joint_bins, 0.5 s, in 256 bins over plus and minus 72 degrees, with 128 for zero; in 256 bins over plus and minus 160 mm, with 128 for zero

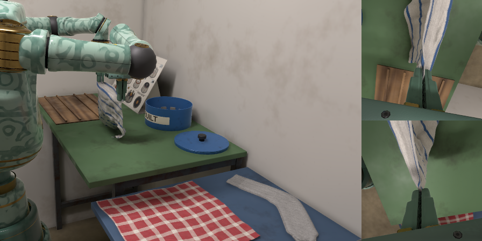R joints 91 15 -83 100 126 -118 32, 423 -8 194, -2 1 -100, 100 5 -2, 2. L joints 92 51 -81 120 131 -119 23, 411 208 213, 0 0 -100, -100 -6 0, 2. Torso joints 342. Base. Camera 3 -1179 537, 47 82 -32, 88 -48 7

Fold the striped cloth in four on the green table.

143 150 130 146 146 125 129 0 145 110 124 124 143 126 142 1 128 128 128 128
